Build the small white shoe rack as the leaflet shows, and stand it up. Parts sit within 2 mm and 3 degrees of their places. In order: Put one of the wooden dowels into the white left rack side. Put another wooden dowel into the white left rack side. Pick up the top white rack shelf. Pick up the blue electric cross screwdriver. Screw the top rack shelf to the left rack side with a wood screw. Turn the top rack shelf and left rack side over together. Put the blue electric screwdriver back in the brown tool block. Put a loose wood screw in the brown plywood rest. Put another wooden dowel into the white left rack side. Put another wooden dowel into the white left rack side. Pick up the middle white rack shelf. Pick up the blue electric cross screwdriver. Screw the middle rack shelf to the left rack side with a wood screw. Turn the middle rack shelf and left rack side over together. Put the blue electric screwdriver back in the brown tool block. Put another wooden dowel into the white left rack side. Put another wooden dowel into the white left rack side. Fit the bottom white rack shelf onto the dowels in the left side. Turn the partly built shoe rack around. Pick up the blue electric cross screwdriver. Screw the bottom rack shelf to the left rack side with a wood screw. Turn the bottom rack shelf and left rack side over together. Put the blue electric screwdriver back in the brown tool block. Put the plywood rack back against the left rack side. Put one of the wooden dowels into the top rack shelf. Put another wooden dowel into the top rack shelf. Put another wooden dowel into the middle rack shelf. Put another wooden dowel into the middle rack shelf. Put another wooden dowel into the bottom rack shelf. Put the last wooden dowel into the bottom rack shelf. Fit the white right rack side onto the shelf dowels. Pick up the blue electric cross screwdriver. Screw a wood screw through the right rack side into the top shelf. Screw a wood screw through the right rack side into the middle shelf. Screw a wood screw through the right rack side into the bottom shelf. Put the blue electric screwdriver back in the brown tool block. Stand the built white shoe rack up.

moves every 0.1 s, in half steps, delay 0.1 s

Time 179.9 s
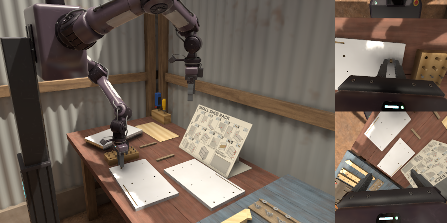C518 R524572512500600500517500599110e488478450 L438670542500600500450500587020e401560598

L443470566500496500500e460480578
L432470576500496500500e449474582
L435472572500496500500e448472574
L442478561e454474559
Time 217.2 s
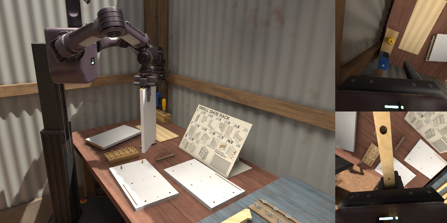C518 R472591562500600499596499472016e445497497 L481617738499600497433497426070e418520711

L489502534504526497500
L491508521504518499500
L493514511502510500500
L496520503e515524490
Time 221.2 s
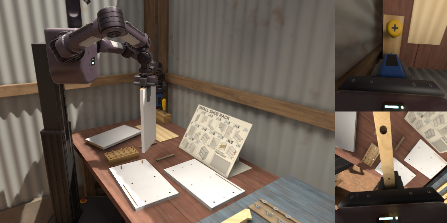C518 R472591562500600499596499472016e445497497 L480645747500600500417500444042e426537705

hold
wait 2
R497470494e489470506 L495472497
R501446490502498498500e478454503 L495448497
R512448484 L495434497
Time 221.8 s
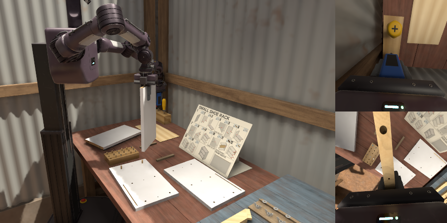C518 R472587562500600499596500473016e444495497 L480642747500600500417500444042e425536705

R523470477 L495432497
R527486478 L495432497
R522494485 L497434492
R511496492 L494440473
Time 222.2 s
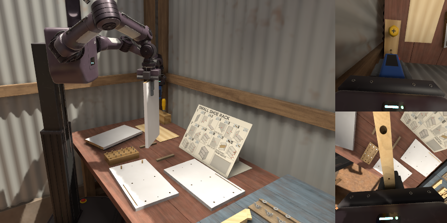C518 R477582558501600499596499473016e441491496 L479628746501600500417500444042e421527709

L487448447
L478468410
L473486381
L471494367
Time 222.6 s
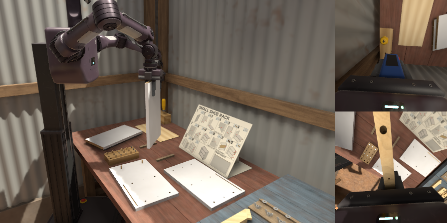C518 R478582557501600499596499473016e441491495 L477620732500600500417500444042e411521714

L475496364
L475496366
L475498366498502500500
L473498366e523492491
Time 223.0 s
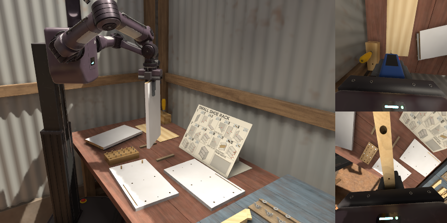C518 R478582557501600499596499473016e441491496 L471620700501600500417501444042e404522717

L471496367
L473494366
L471496367
L474496368
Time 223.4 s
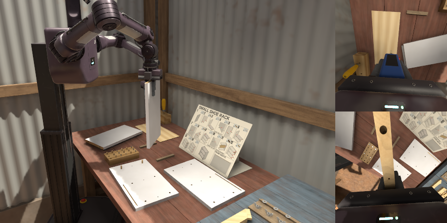C518 R478582557501600499596499473016e441491496 L466620671500600500417500444042e413521713

L474498368e581496457
L472498369498502500500e587492446
L472496369
L468494369
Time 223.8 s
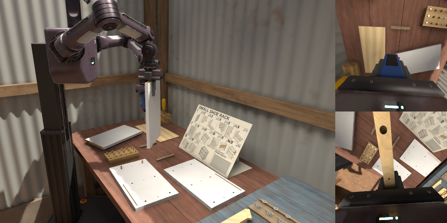C518 R478582557501600499596499473016e441491496 L461620646500600500416500445042e426520706

L462496370
L458496373
L454496373e574512393
L451496376e566508380
